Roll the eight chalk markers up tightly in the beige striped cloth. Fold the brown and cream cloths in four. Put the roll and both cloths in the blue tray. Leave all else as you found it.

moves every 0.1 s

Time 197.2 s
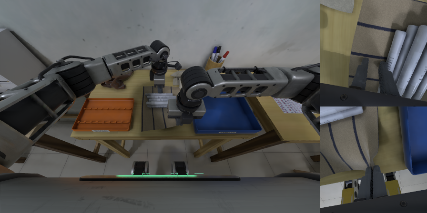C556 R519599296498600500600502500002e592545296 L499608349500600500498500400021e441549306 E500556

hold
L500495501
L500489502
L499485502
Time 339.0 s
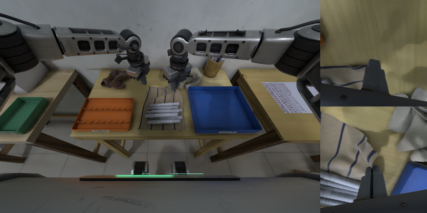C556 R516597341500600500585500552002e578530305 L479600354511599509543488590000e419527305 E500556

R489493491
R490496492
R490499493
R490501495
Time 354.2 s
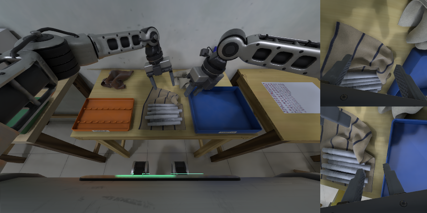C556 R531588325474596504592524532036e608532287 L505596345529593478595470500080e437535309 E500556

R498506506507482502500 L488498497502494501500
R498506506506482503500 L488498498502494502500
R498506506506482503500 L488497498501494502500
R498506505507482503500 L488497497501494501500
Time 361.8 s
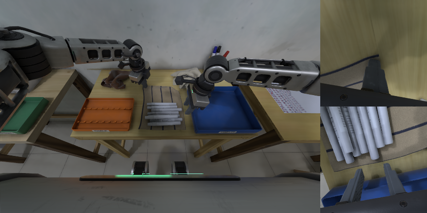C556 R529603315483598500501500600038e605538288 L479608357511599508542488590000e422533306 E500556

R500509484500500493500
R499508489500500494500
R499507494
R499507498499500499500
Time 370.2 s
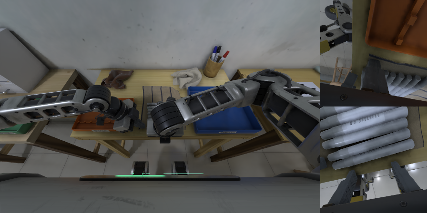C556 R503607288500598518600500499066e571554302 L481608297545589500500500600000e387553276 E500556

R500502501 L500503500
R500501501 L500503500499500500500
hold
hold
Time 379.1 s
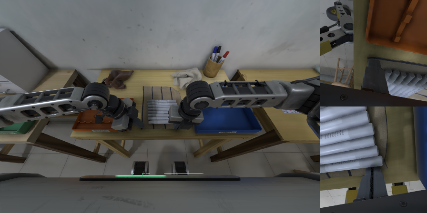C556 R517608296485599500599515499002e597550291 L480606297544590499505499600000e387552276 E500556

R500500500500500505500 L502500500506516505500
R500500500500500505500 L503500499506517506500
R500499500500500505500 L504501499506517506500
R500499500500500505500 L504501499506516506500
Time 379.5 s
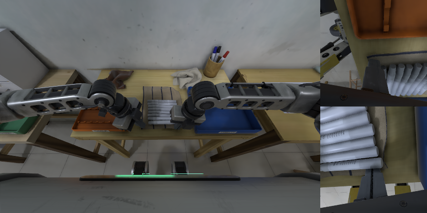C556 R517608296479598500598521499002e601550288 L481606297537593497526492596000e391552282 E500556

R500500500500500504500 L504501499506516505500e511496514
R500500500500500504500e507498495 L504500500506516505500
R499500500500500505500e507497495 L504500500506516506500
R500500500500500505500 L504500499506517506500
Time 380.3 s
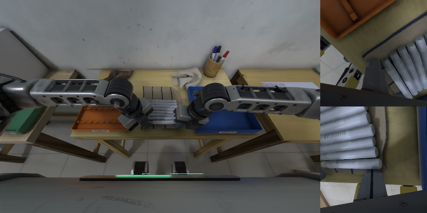C556 R517607296466594500594534499002e607550283 L484606296521598499570486570000e402549292 E500556

R499500500500500504500 L501501500502517504500
R499500500500500504500 L501501500502517505500
R500500500500500504500 L501501500502517505500
R500500500500500504500 L501501500502517504500
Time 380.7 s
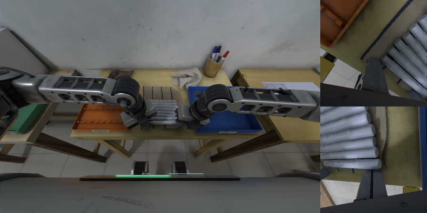C556 R517607296460592500592540499002e609550280 L485607296513599498588490546000e406548295 E500556

R500500500500500504500 L501501500502518504500
R500500500500500504500 L501501500502518505500
R500500500500500504500 L501501500502517505500e510494508
R500500500500500504500 L500501500501517504500
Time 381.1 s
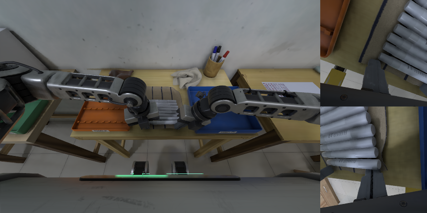C556 R517607296454589500589546499002e611550278 L485607296506600498598495522000e410546299 E500556

R500501500500500504500 L500502500501517504500
R500501500500500504500 L500502500502516504500
L501501500501510503500
L500500500
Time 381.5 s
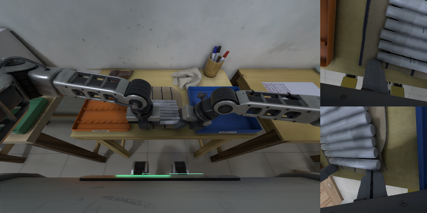C556 R517607296450587501587550500002e613550275 L485608296500600500600500501000e414545301 E500556

hold
hold
R499501500 L501500500501500500527
R498501500 L501500499
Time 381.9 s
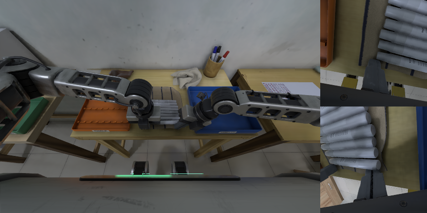C556 R517607296450587501587550500002e613550275 L485608296500600500600500500000e414545301 E500556

R497501500
R497501500
R497501499 L500501500
R497501499 L500502500
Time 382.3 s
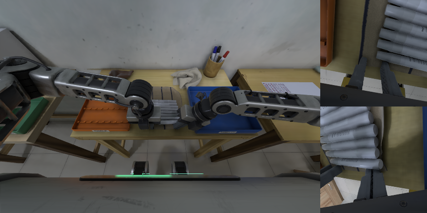C556 R516607296450587501587550499002e612550276 L486608296499600500600501500027e414545301 E500556

R497501499 L500504500
R498501500 L500505500
hold
R499501500
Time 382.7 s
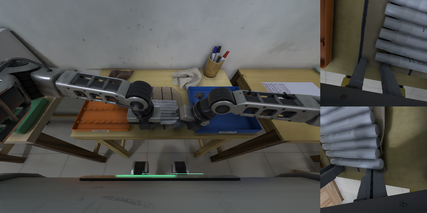C556 R515607296450587501587550499002e611551277 L486609296500600500600500500027e414545301 E500556

hold
hold
hold
L500502500499500500497
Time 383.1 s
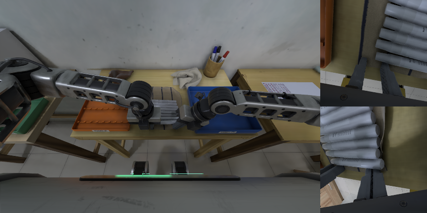C556 R515607296450587501587550499002e611551277 L486609296500600500600500500027e414545301 E500556

hold
hold
L500502500500500500497
hold
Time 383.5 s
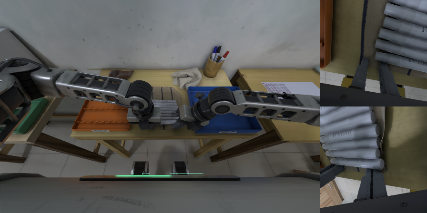C556 R515607296450587501587550499002e611551277 L486609296500600500600500500022e414545301 E500556

L499502500500500500497
hold
L499502500500500500497
hold
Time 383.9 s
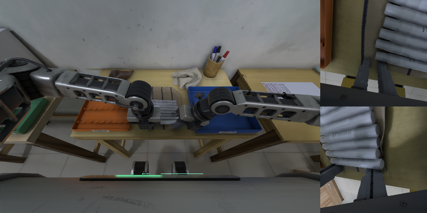C556 R515607296450587501587550499002e611551277 L486609296500600500600500499017e414545301 E500556

L500502500500500500497
hold
L500502500500500500497
hold
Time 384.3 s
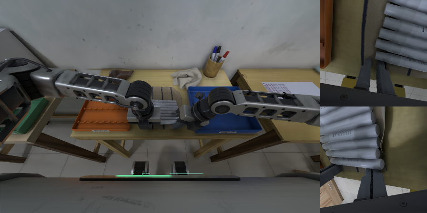C556 R515607296450587501587550499002e611551277 L486609296500600500600500499012e414545301 E500556

L500502500500500500497
hold
L500502500500499500497
hold
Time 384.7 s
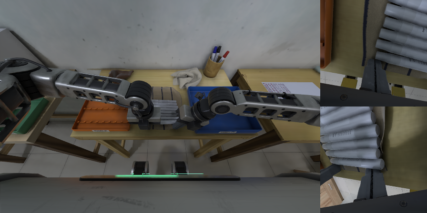C556 R515607296450587501587550499002e611551277 L486609296500600500600500500001e414545301 E500556

hold
hold
hold
hold
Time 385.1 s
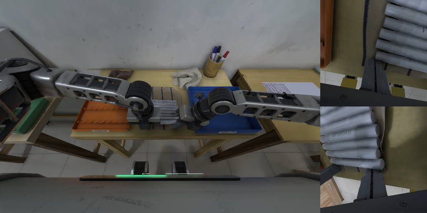C556 R515607296450587501587550499002e611551277 L486609296500600500600500500001e414545301 E500556

hold
hold
hold
hold
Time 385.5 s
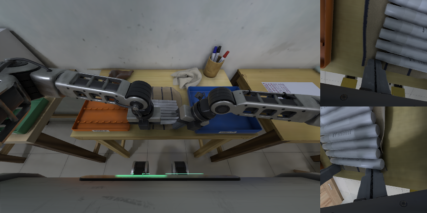C556 R515607296450587501587550499002e611551277 L486609296500600500600500500001e414545301 E500556

hold
hold
hold
hold
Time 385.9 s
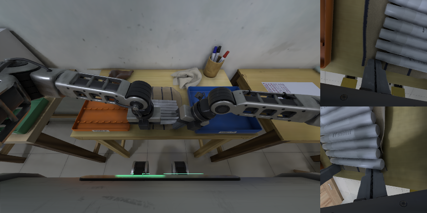C556 R515607296450587501587550499002e611551277 L486609296500600500600500500001e414545301 E500556

hold
hold
hold
hold
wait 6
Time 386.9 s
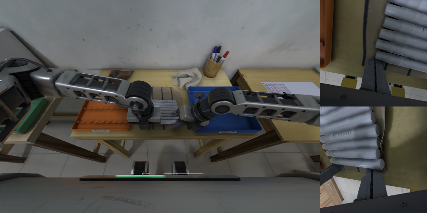C556 R515607296450587501587550499002e611551277 L486609296500600500600500500001e414545301 E500556

hold
hold
hold
hold
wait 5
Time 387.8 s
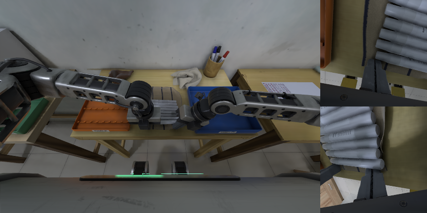C556 R515607296450587501587550499002e611551277 L486609296500600500600500500001e414545301 E500556

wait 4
R500501500500500499500 L500501500499500498500
R500500500500500497500 L500499500499500496500
R500500500500500496500 L500497500500500495500
R500499500500500496500 L501496501500500495500
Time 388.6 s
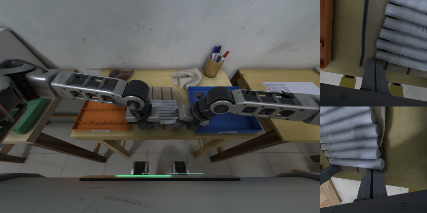C556 R515607296453588501588547499002e610551278 L486608296505600500600495500000e412545299 E500556

R500497501500500494500 L501496502500500491500
R500496502500500490500 L500496502500500487500
R500496503500500488500 L500495503500500485500e472498483
R501496503500500489500 L501495503500500486500
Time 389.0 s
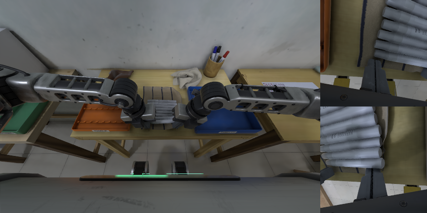C556 R515606297465594501594535499002e605550284 L486606297521598499598479500000e403545294 E500556

R501497502500500493500 L501496502500500491500
hold
hold
hold
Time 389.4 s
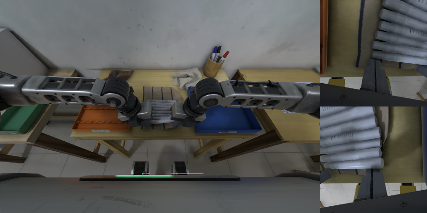C556 R515605297471596501596529499002e603549287 L486605297529596499596471500000e399545291 E500556

hold
hold
R500502499500500505500 L500502498500500505538
R499504498500500509500 L501503495500500511500
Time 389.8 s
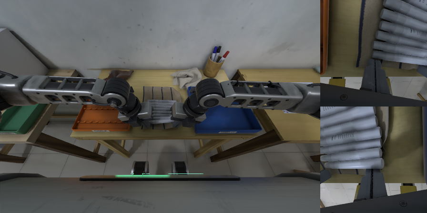C556 R515606297469595501595531499002e604550286 L486606297526596499596474500002e400545292 E500556

R499504497500500511500 L502503494500500514500
R498503498500500511500 L501503495500500514500
R498503498500500511500 L500503497500500513500
R499502499500500511500 L501503498500500512500
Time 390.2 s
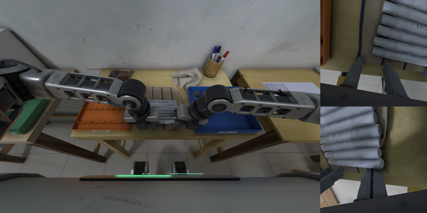C556 R514607296454589501589546499002e610551279 L487607295507600500600493500038e411545299 E500556

R498501500500500507500 L500504499500500508500
R498501500 L500504499
R497500500 L500503500
R498500499 L500503500
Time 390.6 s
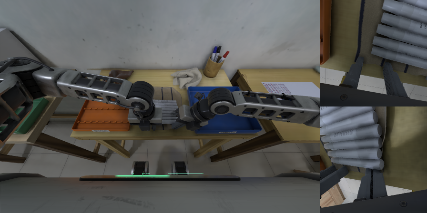C556 R514607296449586501586551499002e611552277 L487608295500600500600500500038e416545301 E500556

R497500500 L500503500
R497501500 L500503500
hold
hold
hold
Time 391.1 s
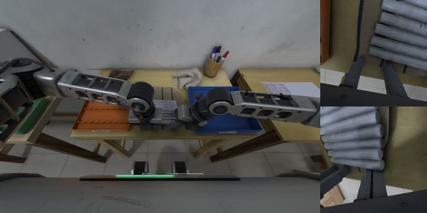C556 R513608296449586501586551499002e610552277 L487609295500600500600500500038e416546301 E500556

L500503500500500500497
hold
L500503499500500500497
hold
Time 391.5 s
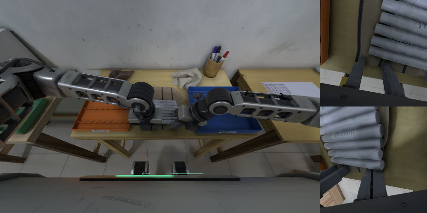C556 R513607296449586501586551499002e610552277 L487609295500600500600500500033e416546301 E500556

L499503499499500500497
hold
L499503500500500500497
hold
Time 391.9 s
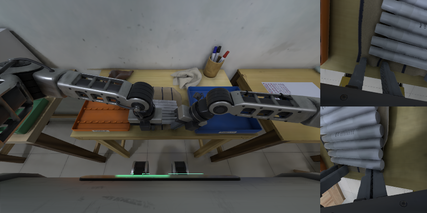C556 R513607296449586501586551499002e610552277 L487609295500600500600500500027e415546301 E500556

L500503500500500500497
hold
L500502499499500500497
hold
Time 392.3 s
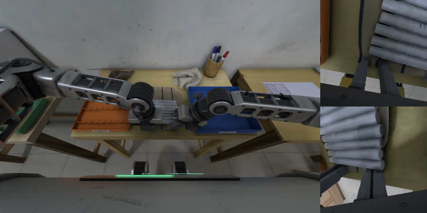C556 R513607296449586501586551499002e610552277 L487609295500600500600500500022e416546301 E500556

L499503500500500500497
hold
L499503500500500500497
hold
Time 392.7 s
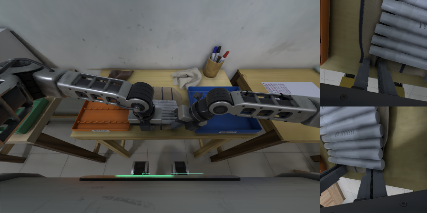C556 R513607296449586501586551499002e610552277 L487609295500600500600500500016e415546301 E500556

L500502500499500500497
hold
L500503499500500500497
hold
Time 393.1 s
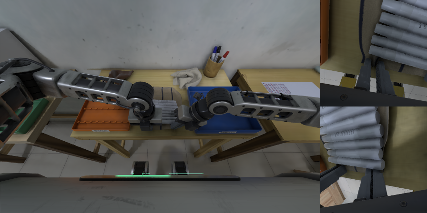C556 R513607296449586501586551499002e610552277 L487609295500600500600500500011e415546301 E500556

L499503499500500501497
hold
L499502500499500500497
hold
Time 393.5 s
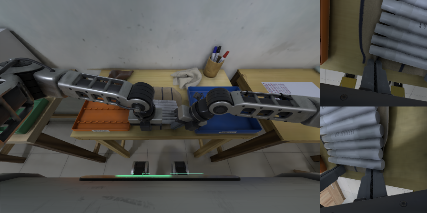C556 R513607296449586501586551499002e610552277 L487609295500600500600500500002e416546301 E500556

hold
hold
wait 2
R500500500 L500501500500500497500
R501499500 L500499500500500494500
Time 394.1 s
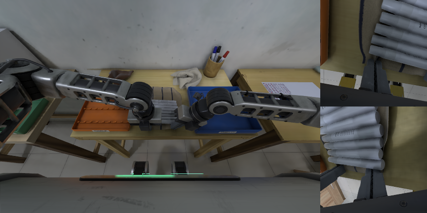C556 R513607296449586501586551499002e610552277 L487609295503600500600497500002e415546301 E500556

R501499500500500499500 L501497501500500492500
R501498500500500498500 L502495502500500491500
R501497500500500496500 L502494501500500490500
R501496501500500494500 L502495501500500490500
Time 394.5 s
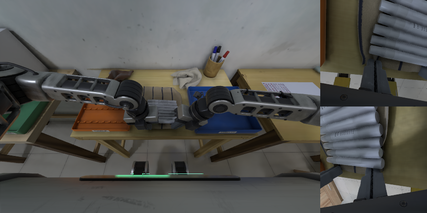C556 R513606296453588500588547499002e610552278 L488607295516599500599484500002e408546297 E500556

R501496502500500492500 L502495502500500490500
R502495502500500492500e491494514 L502494502500500490500
R502494502500500492500 L501494502500500490500e483497489
R501494502500500493500 L501494502499500490500
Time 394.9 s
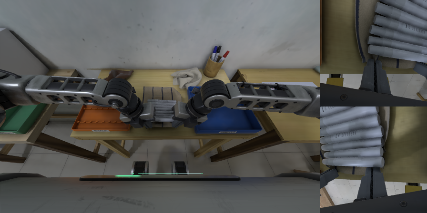C556 R514604297462592501592538499002e606549284 L488605296529596500596471500002e401546293 E500556

R501495503498499496500 L500494503498501493500
R500495503496498499500 L500494504496501497500
R500494504496498500500 L501494505496501499500
R500493505496499501500 L501494505496502500500
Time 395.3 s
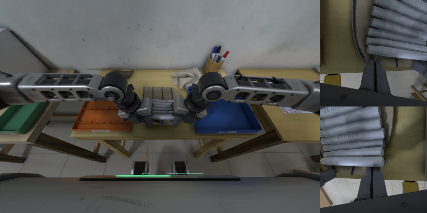C556 R514602298465594496594535500002e604548286 L488602297535594495594465500002e398545291 E500556

R500493504495499501500 L500494506496502500500
R500494504495498501500 L500494506495502499500
R500495505496498500500 L500494505495502499500
R500495505496498500500 L500495505495502500500
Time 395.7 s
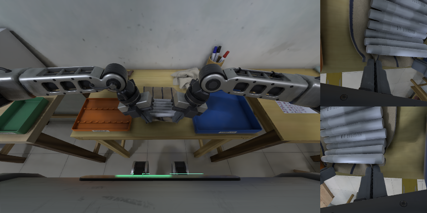C556 R514599300465593489593536499002e604546287 L488599300535593488593464500002e399543292 E500556

R500495505495498500500 L500495505495502500500
R500495505495498500500 L500495506495502500500
R500495505495498500500 L500495506496501500500
R500495504495498500500 L500496505496501500500
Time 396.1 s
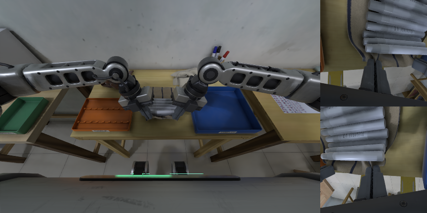C556 R514597302465591480593536499002e602546289 L488597302535591480593464500002e400543293 E500556

R500496504495498500500 L500496505495502500500
R500496505496499500500 L500496505495502500500
R500498503497499500500
hold
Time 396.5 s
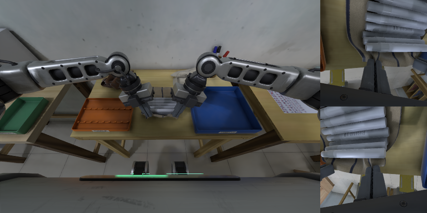C556 R514596304465590474593536499002e600545291 L488596304534590474593464500002e402542294 E500556

R500500500 L500500500
hold
hold
hold
hold
